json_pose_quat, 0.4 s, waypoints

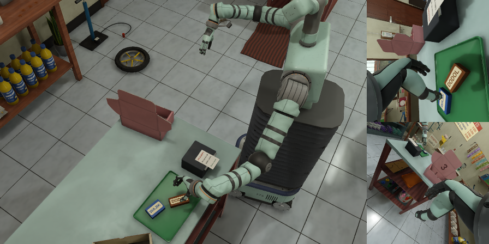R 493 -101 969, 2 10 -100, 26 96 10, 44, tips 13 11 105, 18 67 105, 3 67 106. L 393 666 895, 44 30 -85, -57 82 0, 58, tips 12 -4 105, 18 -75 106, 3 -75 106. Base. Camera 218 1237 2180, 17 -57 -80, -95 -30 2
{"right": {"position": [0.493, -0.101, 0.969], "rotation": [0.004, 0.130, 0.990, 0.049], "gripper": 0.044, "thumb": [0.013, 0.011, 0.105], "index": [0.018, 0.067, 0.105], "middle": [0.003, 0.067, 0.106]}, "left": {"position": [0.393, 0.666, 0.895], "rotation": [0.265, -0.285, 0.918, 0.082], "gripper": 0.058, "thumb": [0.012, -0.004, 0.105], "index": [0.018, -0.075, 0.106], "middle": [0.003, -0.075, 0.106]}, "base": [0.000, 0.000, 0.000]}

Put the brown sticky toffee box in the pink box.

{"right": {"rotation": [0.003, 0.130, 0.990, 0.050], "gripper": 0.043, "index": [0.018, 0.068, 0.105], "middle": [0.003, 0.068, 0.105]}, "left": {"position": [0.390, 0.665, 0.830], "rotation": [0.264, -0.288, 0.917, 0.081]}}
